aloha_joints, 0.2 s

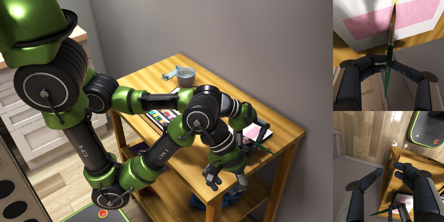R joints 36 2 140 -22 -105 -159, 344 -460 101, 1 0 -100, -34 94 0, 25, tips 0 -21 145, 12 21 147, -12 20 147. L joints -53 41 60 -27 -42 -122, 561 -395 49, 19 -48 -86, 93 -19 31, 7, tips 0 12 129, 12 -11 130, -12 -11 130. Torso joints 563. Base. Camera -32 -770 771, 43 63 -65, 79 -61 -6
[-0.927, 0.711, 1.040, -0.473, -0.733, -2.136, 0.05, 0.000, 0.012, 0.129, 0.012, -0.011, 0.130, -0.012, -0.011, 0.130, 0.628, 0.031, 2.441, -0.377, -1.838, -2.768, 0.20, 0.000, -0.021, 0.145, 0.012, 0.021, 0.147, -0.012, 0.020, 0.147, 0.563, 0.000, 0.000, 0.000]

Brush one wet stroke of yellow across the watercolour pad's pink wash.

[-0.937, 0.738, 0.990, -0.496, -0.715, -2.106, 0.00, 0.000, 0.009, 0.127, 0.012, -0.009, 0.130, -0.012, -0.007, 0.127, 0.628, 0.031, 2.441, -0.377, -1.838, -2.768, 0.20, 0.000, -0.022, 0.145, 0.012, 0.020, 0.147, -0.012, 0.021, 0.147, 0.563, 0.000, 0.000, 0.000]
